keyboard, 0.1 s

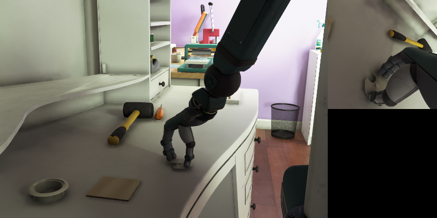R 36 332 797, 0 100 0, -65 0 76, 41, tips 15 18 124, 21 73 125, 4 76 125. Camera 351, 0 25 97, 100 0 0

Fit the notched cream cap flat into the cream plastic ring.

> d2 r7 s3 x15 thumb 0 2 0 index 0 -1 0
